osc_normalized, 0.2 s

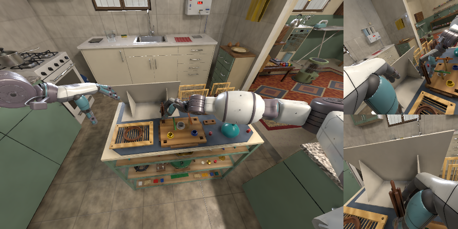R 715 -87 112, 6 65 -76, 100 -10 0, 32, tips 21 32 154, 29 84 155, 5 84 155. L 646 181 280, 8 -29 -95, -72 65 -25, 119, tips 21 14 152, 30 -130 154, 6 -130 154. Base. Head -14 46. Camera 209 -19 628, 68 -16 -72, -24 -97 0

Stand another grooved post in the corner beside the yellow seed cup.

[0.000, 0.000, 0.000, 0.000, 0.000, 0.000, 0.46, 0.000, 0.000, 0.000, 0.000, 0.000, 0.000, 0.000, 0.000, 0.000, 0.000, 0.000, 0.000, 0.000, 0.000, 0.000, -1.00, 0.000, 0.000, 0.000, 0.000, 0.000, 0.000, 0.000, 0.000, 0.000, 0.000, 0.000, 0.000, 0.000, 0.000]
